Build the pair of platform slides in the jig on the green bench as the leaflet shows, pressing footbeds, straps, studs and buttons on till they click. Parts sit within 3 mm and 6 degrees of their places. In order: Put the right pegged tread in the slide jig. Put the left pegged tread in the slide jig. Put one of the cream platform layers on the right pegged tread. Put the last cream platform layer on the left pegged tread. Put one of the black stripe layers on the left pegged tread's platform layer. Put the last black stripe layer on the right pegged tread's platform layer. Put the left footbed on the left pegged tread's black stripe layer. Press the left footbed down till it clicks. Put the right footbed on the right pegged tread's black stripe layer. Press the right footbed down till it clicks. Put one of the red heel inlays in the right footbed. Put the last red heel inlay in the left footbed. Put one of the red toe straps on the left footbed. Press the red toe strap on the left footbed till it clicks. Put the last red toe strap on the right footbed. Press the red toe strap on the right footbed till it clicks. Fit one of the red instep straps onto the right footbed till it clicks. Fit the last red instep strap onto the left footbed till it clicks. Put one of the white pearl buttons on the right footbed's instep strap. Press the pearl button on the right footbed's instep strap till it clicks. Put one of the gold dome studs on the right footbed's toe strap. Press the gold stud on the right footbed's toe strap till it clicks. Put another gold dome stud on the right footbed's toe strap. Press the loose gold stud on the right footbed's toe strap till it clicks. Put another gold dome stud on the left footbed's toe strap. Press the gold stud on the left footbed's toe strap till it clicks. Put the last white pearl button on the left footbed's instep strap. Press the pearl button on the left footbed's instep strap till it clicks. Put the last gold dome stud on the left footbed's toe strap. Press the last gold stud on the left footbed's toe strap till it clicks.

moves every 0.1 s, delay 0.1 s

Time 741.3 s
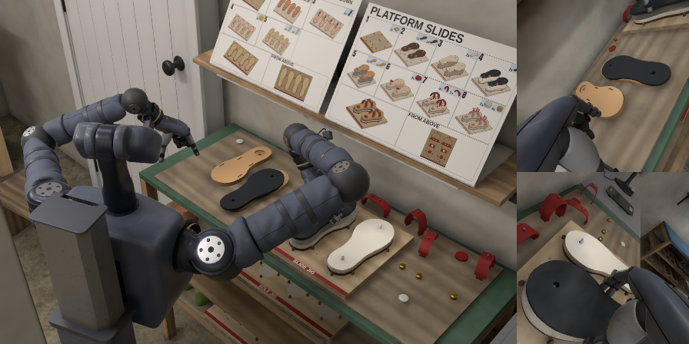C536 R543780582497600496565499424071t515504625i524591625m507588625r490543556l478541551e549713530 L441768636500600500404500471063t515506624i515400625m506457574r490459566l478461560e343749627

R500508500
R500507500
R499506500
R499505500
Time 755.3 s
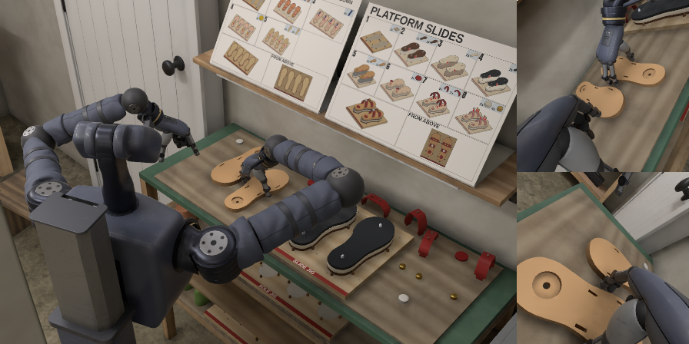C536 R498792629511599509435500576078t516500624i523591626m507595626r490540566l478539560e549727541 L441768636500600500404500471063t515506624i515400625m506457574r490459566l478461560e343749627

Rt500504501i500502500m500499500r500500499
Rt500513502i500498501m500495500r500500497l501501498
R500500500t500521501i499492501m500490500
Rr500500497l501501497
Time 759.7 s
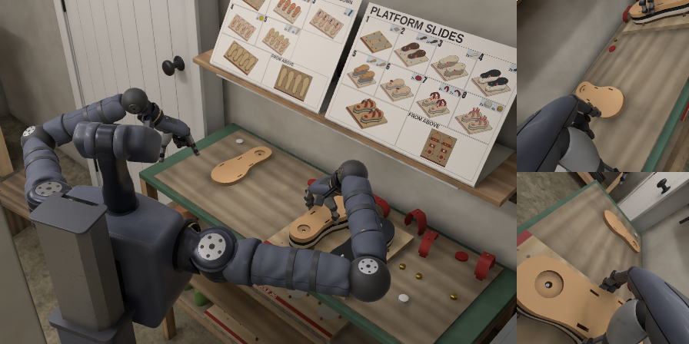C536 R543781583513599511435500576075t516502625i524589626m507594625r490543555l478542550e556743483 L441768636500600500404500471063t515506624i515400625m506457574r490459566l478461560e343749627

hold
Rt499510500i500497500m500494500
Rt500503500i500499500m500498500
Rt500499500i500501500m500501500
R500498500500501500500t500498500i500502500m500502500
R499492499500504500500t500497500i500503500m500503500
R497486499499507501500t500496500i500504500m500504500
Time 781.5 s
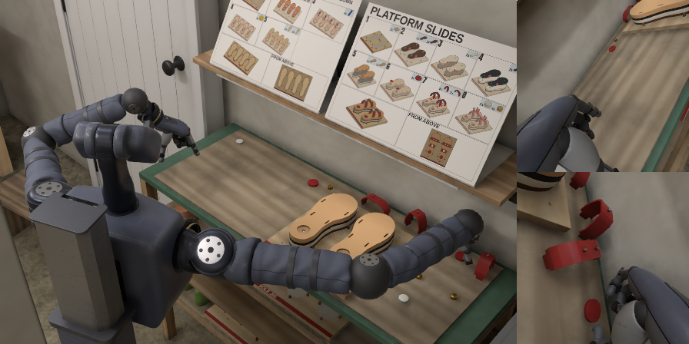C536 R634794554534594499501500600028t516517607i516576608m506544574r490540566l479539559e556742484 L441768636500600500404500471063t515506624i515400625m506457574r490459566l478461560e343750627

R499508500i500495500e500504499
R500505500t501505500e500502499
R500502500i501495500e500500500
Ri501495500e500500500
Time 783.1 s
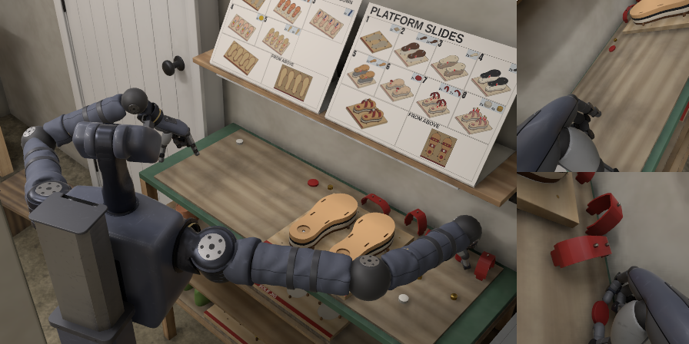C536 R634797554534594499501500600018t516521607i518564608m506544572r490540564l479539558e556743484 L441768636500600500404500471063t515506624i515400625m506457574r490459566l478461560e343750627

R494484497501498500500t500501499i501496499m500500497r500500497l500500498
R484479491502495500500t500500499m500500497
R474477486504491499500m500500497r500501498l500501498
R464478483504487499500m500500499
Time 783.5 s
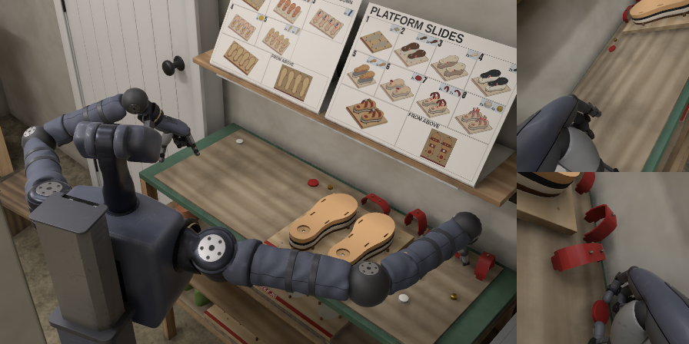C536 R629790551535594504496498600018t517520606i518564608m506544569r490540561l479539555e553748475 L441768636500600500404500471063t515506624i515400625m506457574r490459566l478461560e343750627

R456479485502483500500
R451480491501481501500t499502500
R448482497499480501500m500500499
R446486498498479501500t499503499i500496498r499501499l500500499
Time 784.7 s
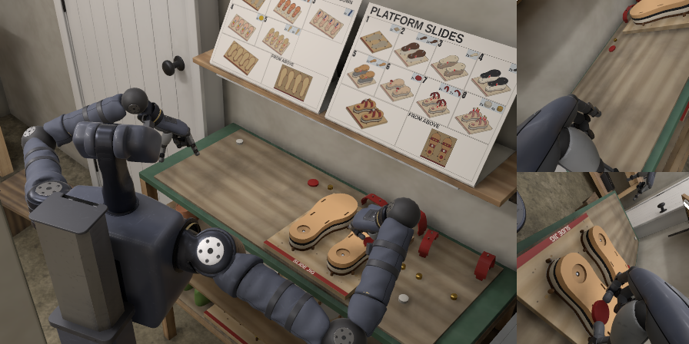C536 R563773545522593528422499562018t517521607i518564608m506545565r490542558l478541552e541763458 L441768636500600500404500471063t515506624i515400625m506457574r490459566l478461560e343749627

R472504500499489501500
R483510500499493501500
R492513500t499500499i501496499
R497509500500499501500m500499502r500500501l500499501
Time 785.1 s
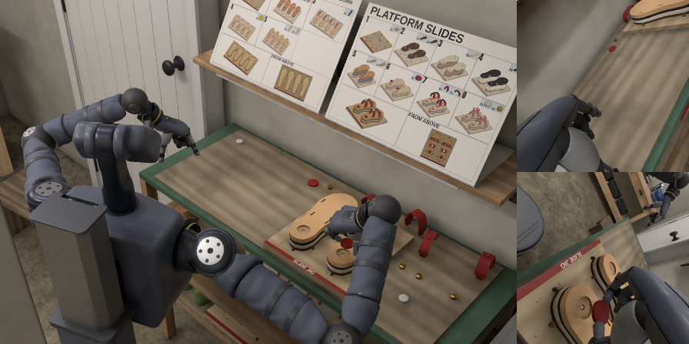C536 R553776545518594530414500551018t517521607i518564608m506545565r490542558l478541552e540764457 L441768636500600500404500471063t515506624i515400625m506457574r490459566l478461560e343749627

Rl500499502
Rm500499502r500500502
Rm500500502
hold
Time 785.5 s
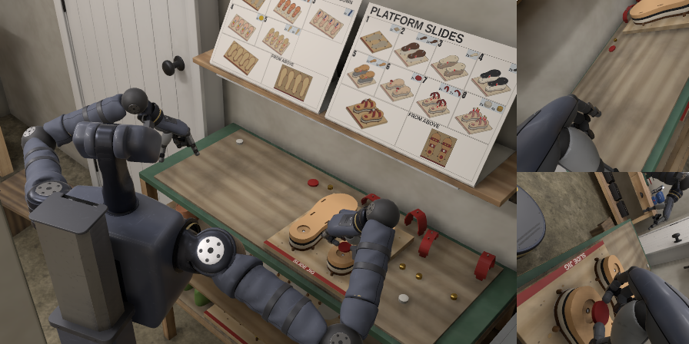C536 R553777545517594530414500550019t516520607i518563608m506544567r490542560l478540554e540764456 L441768636500600500404500471063t515506624i515400625m506457574r490459566l478461560e343749627

R498501500500499500500
R497502501
R498505501500499500500
R499507500
R500508500
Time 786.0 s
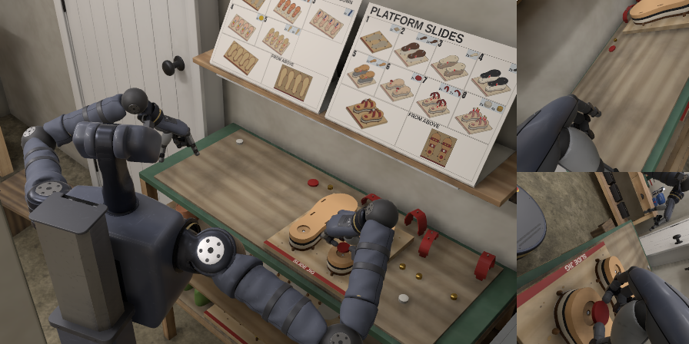C536 R552779545517594530413500549019t516520607i518563608m506544568r490542560l478540554e539764456 L441768636500600500404500471063t515506624i515400625m506457574r490459566l478461560e343749627

R500507500
R500506500
R500504500
hold
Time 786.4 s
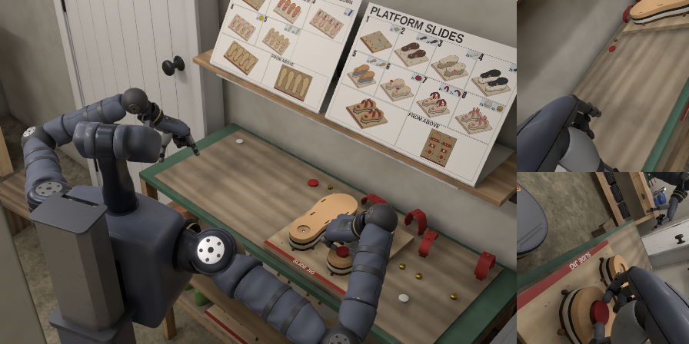C536 R552782545517594530413500549019t516520607i518563608m506544568r490542560l478540554e539765455 L441768636500600500404500471063t515506624i515400625m506457574r490459566l478461560e343749627

hold
R500500500t500501499i500498499
R500499500i500499500
Rt500499500i500501500
R500498501t499497500i500502500
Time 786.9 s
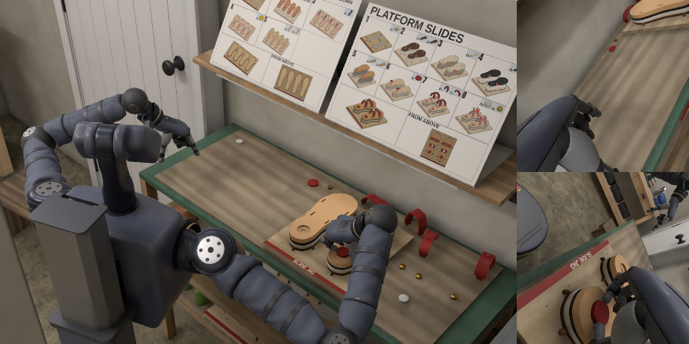C536 R552782545517594530413500549019t516520607i518564608m506544568r490542560l478540554e539764455 L441768636500600500404500471063t515506624i515400625m506457574r490459566l478461560e343750627

R499492503t498496501i500503500e503500503
R498487507501501501500t500499500i500500499e506498507
R497487517501503502500t500496502i499510499m500500502r500500502l500500502e510492511
R495489528500504504500t500496502i498511499m500500504e515486516
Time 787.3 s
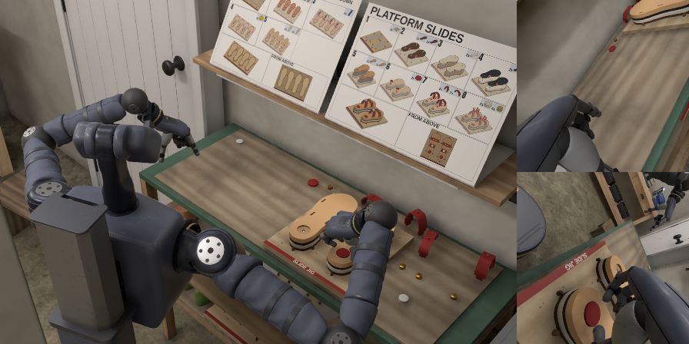C536 R551778547516594531413498550023t515517607i518566608m506544568r490542560l478540554e541763458 L441768636500600500404500471063t515506624i515400625m506457574r490459566l478461560e343749627

R493493541501506506500t500498500m500500505l500500503
R491497552501508507500t501502498r500500502
R489499559502509508500m500500502r500500502
R488499561503510508500m500500501r500500502l501500501
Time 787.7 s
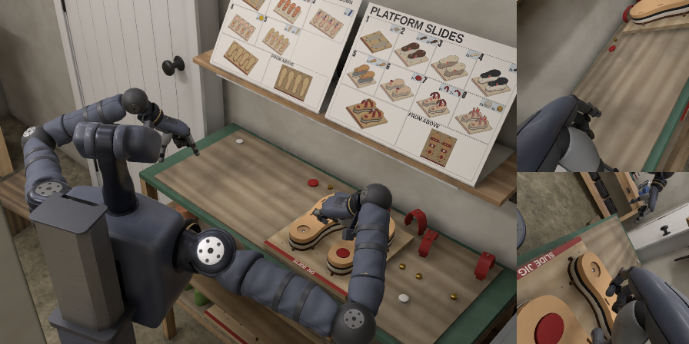C536 R548775567510595530419491558030t516515607i516577607m506544573r490542563l478540557e550752470 L441768636500600500404500471063t515506624i515400625m506457574r490459566l478461560e343750627

R489500561503510508500r500500502
R489501560503509507500m500500501l501500501
R490502559502510506500r500499501l500499501
R490501558501510505500r500499501e508474547
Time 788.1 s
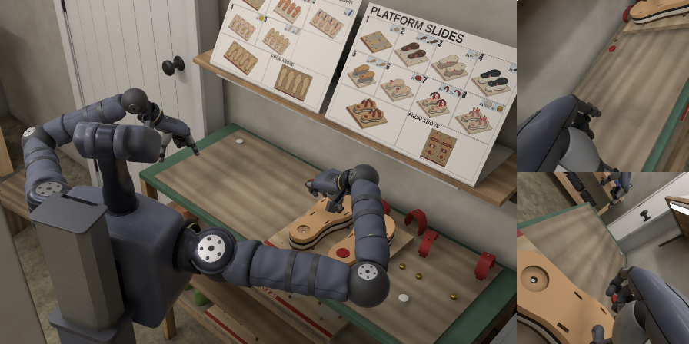C536 R543776593504595531430480569029t516517607i516577607m506544574r490542565l479540558e557740488 L441768636500600500404500471063t515506624i515400625m506457574r490459566l478461560e343749627

R491503555499509504500l500499501e504473549
R493508553497509504500r500499501
R497517551493509504500
R500524548489508503500
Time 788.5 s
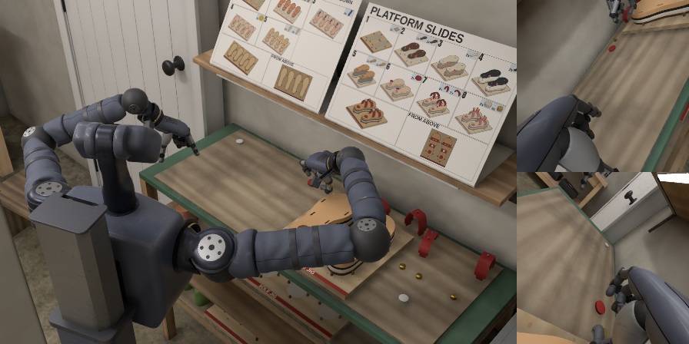C536 R540778616501596526441479578029t516517607i516577607m506544574r490540566l478539559e558730511 L441768636500600500404500471063t515506624i515400625m506457574r490459566l478461560e343750627

R503522542486507502500e488489560
R505516536485506501500e484491556
R505509526488504500500e485494543
R503506516492502499500
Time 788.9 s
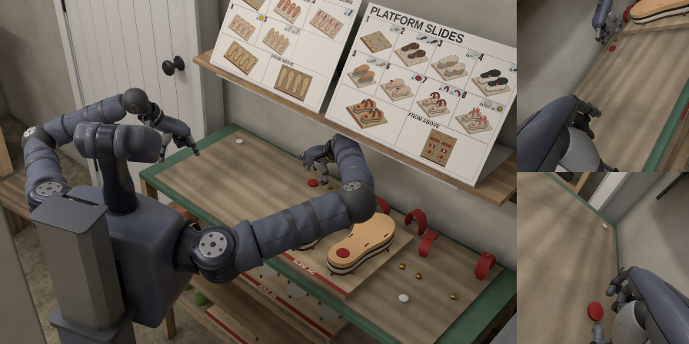C536 R541787633499600506450495586029t516517607i516577607m506544574r490540566l478539560e552727535 L441768636500600500404500471063t515506624i515400625m506457574r490459566l478461560e343750627

R502502507496501499500
hold
R500500500
hold
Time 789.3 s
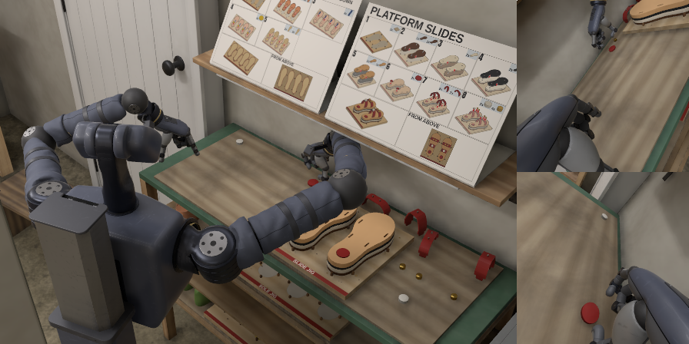C536 R542788636500600500451500587029t516517607i516577607m506544574r490540566l478539560e550726538 L441768636500600500404500471063t515506624i515400625m506457574r490459566l478461560e343749627

hold
R499501501
R498503501
R498506501
R499509501
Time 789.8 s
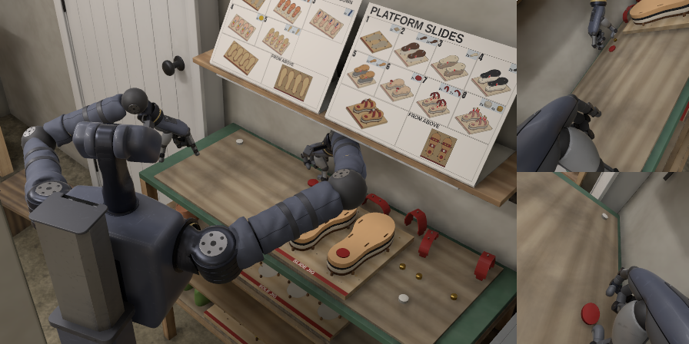C536 R541789636500600500451500587029t516517607i516577607m506544574r490540566l478539560e550727539 L441768636500600500404500471063t515506624i515400625m506457574r490459566l478461560e343749627

R499512501
R500514500
R500513500
R500512500500501500500t500504500i500496500
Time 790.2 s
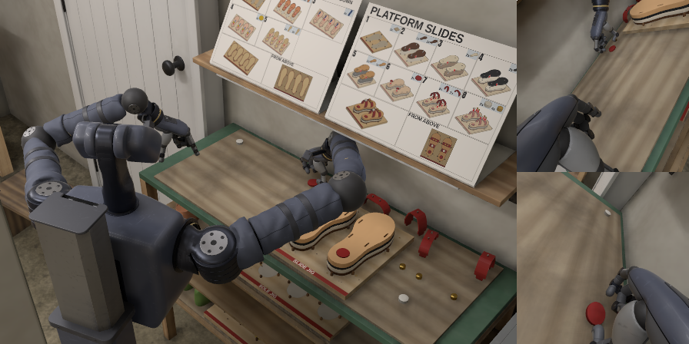C536 R541794636500600500451500587029t516517607i516577607m506544574r490540566l478539560e551730540 L441768636500600500404500471063t515506624i515400625m506457574r490459566l478461560e343749627

R500508500t500505500i500495500
R500505500i501495500
R500502500t501503500i501495500
Ri501495500
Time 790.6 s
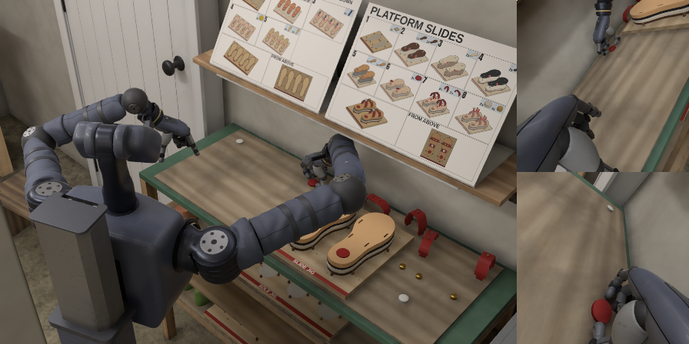C536 R541797636500600500452500587022t516521607i517572607m506544574r490540566l478539560e551731540 L441768636500600500404500471063t515506624i515400625m506457574r490459566l478461560e343749627

Rt500502500i500495500
Ri500495500
Rt500502500i499500500
Rt500501499i500499499m500500499r500500499
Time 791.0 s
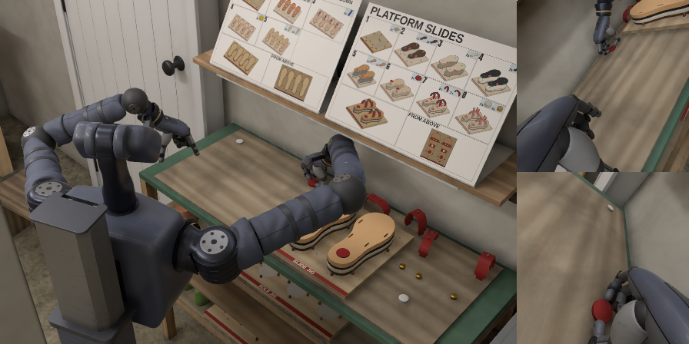C536 R541797636500600500451500587018t516523607i517567608m506544574r490540566l478539560e551731540 L441768636500600500404500471063t515506624i515400625m506457574r490459566l478461560e343749627

Rt501503498i501497498m500500497r500500497l501500497
hold
Rt501503499i501495499m500500497r500500497
Rt500503499m500500497r500500497l501500497
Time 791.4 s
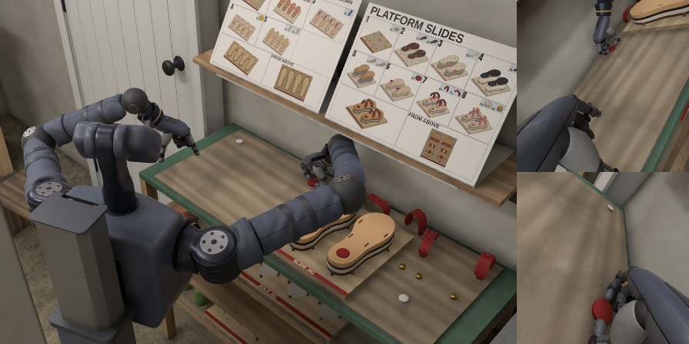C536 R541797636500600500451500587017t517524606i518568607m506544572r490540563l479539557e551731540 L441768636500600500404500471063t515506624i515400625m506457574r490459566l478461560e343749627

Rm500500497
Rm500500497r500500497
R500499499m500500497r500501497l500501498
R499493497
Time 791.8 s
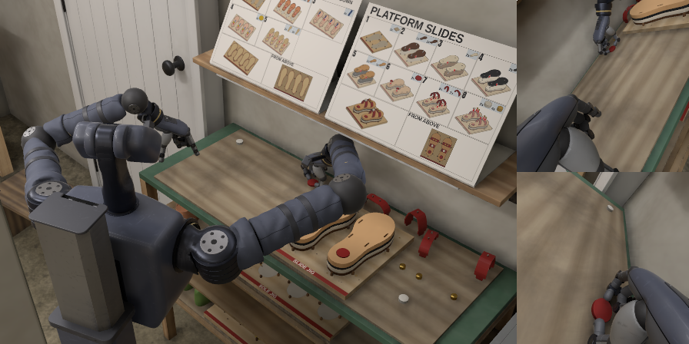C536 R541797636500600500451500587017t518524607i518568608m506544568r490540560l479539555e551731540 L441768636500600500404500471063t515506624i515400625m506457574r490459566l478461560e343749627

R497485494501499501500t499502499m500500497
R493479484503498501500e506489480
R490477473505497502500m500501498r500501499l500501499e510489466
R485475461506495503500e512492455
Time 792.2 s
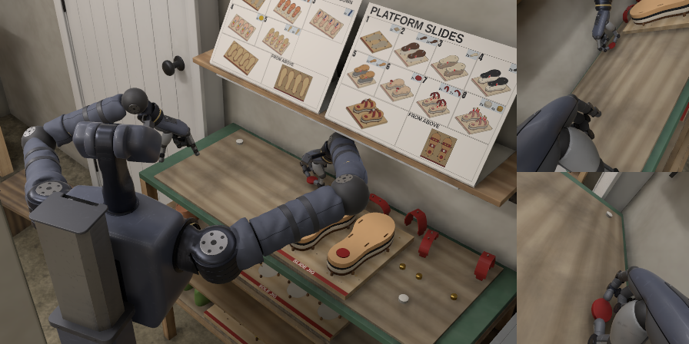C536 R539791632499600503450497586016t517525607i518568608m506544565r490541559l479540553e553727531 L441768637500600500404500471063t515506624i515400625m506457574r490459566l478461560e343750627

R482474453507494503500
R482477448507493504500
R484481447507492504500
R488486447504491503500
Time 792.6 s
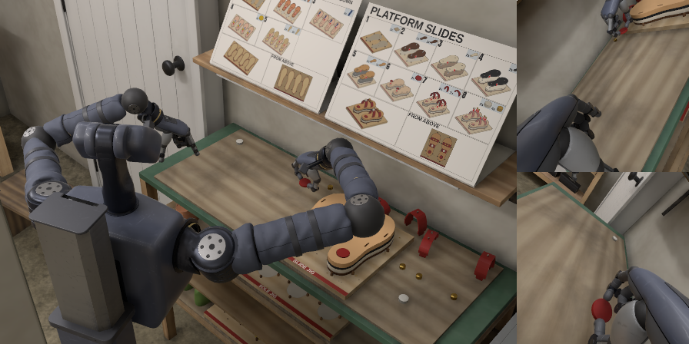C536 R531780612494599514443485580017t517525607i518568608m506545564r490541558l479541552e558730506 L441768636500600500404500471063t515506624i515400625m506457574r490459566l478461560e343750627

R493490448501489501500e500518454
R497492447497486498500e497514462
R499493447494484496500
R500493450492484495500
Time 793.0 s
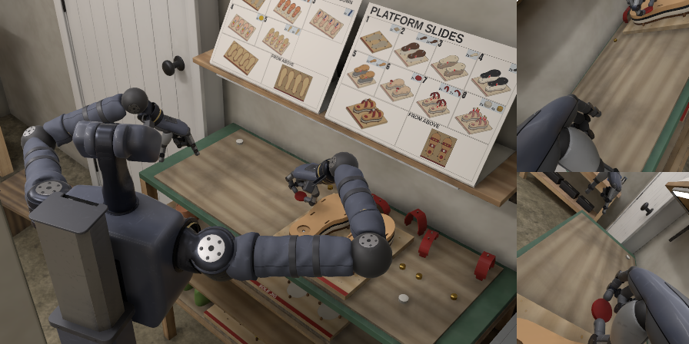C536 R528776589493599514429485569017t517525607i518568608m506545564r490541558l479541552e557738488 L441768636500600500404500471063t515506624i515400625m506457574r490459566l478461560e343750627

R501494454492485495500
R501497463493487495500
R501502473494490496500
R501508484496494497500
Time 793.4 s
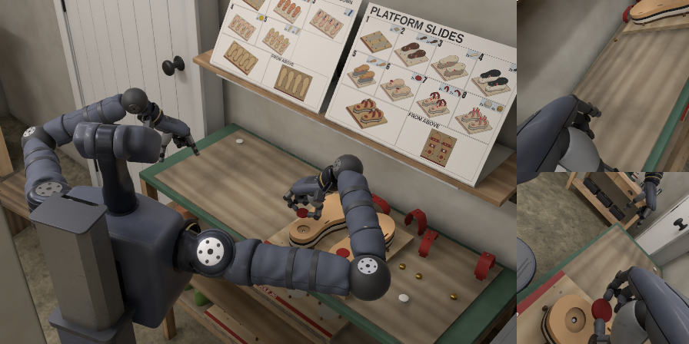C536 R528774570498600504416497554017t517525607i518568608m506545564r490541558l479541552e555742481 L441768636500600500404500471063t515506624i515400625m506457574r490459566l478461560e343750627

R501512492
R500508497499499500500
R500503499499499500500
hold
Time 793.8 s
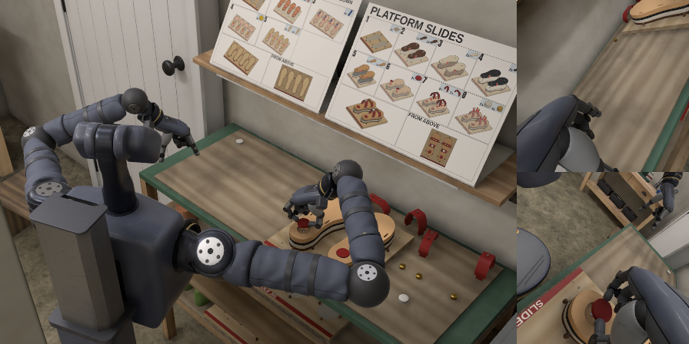C536 R529778567500600501414499551017t517525607i518568608m506545564r490541558l479541552e555743480 L441768636500600500404500471063t515506624i515400625m506457574r490459566l478461560e343750627

hold
R500504501
R501508501500501500500
R500509500
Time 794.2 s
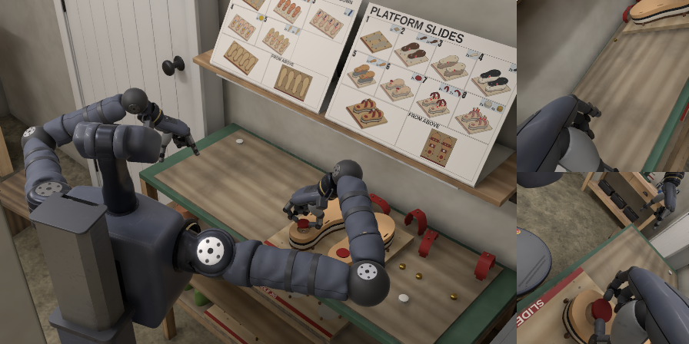C536 R529779567500600500414500551017t517525607i518568608m506545564r490541558l479541552e555743480 L441768636500600500404500471063t515506624i515400625m506457574r490459566l478461560e343750627

R500507499
R500505500
R500504500
hold
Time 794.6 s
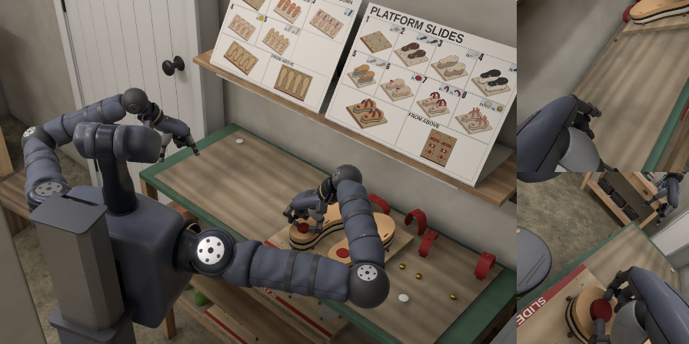C536 R529782567500600500414500551017t517525607i518568608m506545564r490541558l479541552e555744480 L441768636500600500404500471063t515506624i515400625m506457574r490459566l478461560e343750627

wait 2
R500499500t500501499i500497499
Rt499500500i500499500
R500499500t500498500i500502500
R500498500t500497500i500503500
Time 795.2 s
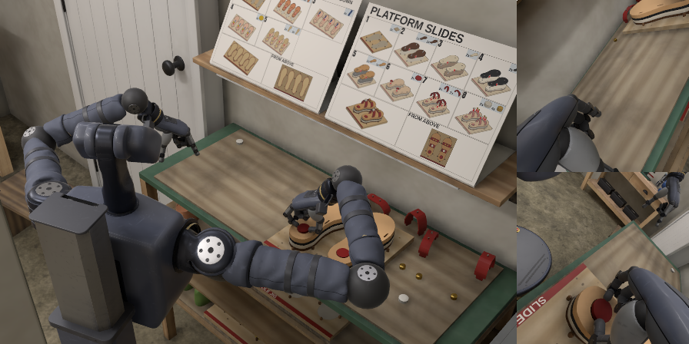C536 R529782567500600500414500551018t517524607i517568608m506545564r490541558l479541552e555744480 L441768636500600500404500471063t515506624i515400625m506457574r490459566l478461560e343750627

R502496501t500495501i500504500
R504493503t499495500i499507500m500499502r500500502l500500502
R507491505i499505500m500499505r500500503l500499502
R508492505m500500506r500499504l500498505
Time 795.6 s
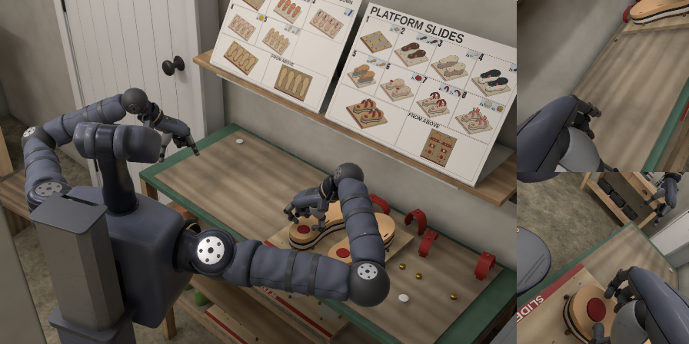C536 R531779568500600501414500551026t516518607i517575608m506544566r490541560l479541554e555743481 L441768636500600500404500471063t515506624i515400625m506457574r490459566l478461560e343750627

R505495503i500501499m500500506r500500502l500499504
Rm500500505r500500502l500499504
Rr500500502
R500500500m500500502
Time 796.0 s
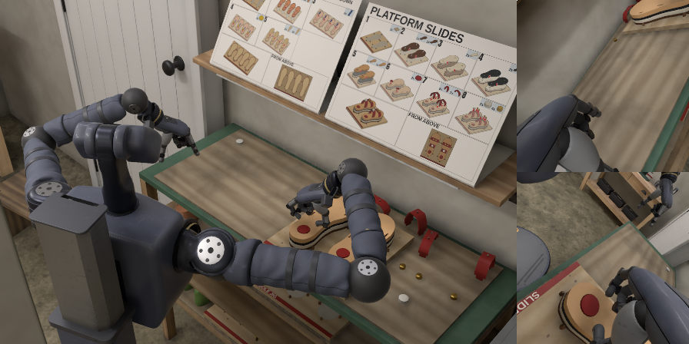C536 R532778569500600500414500551027t516518607i517576607m506544573r491541563l478539558e555742482 L441768636500600500404500471063t515506624i515400625m506457574r490459566l478461560e343750627

Rr499500502l501500501
Rt501499504i500503506m500500505r500499502
Rt502491512i501512515m499505523
Rt501481516i502523516m499528544
Rt499474512i504525510m500551545r500500501
